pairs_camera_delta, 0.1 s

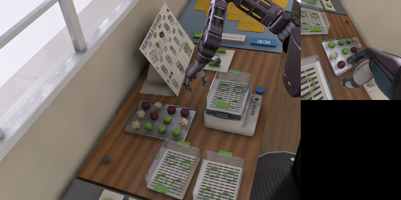R 191 -56 1356, 29 74 61, -95 30 8, 45, tips 12 11 105, 20 68 105, 5 68 105, -8 34 53, -18 34 49. Base. Camera 1057, -13 -73 -67

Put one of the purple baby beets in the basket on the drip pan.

position x=-21 y=+36 z=+27 rotation rx=-4.7 ry=-9.9 rz=-7.7 grip=+1 thumb thumb_x=+0 thumb_y=+0 thumb_z=+0 index index_x=+0 index_y=+1 index_z=+0 middle middle_x=+0 middle_y=-1 middle_z=+0 ring ring_x=+0 ring_y=+0 ring_z=+1 little little_x=+0 little_y=+0 little_z=+1
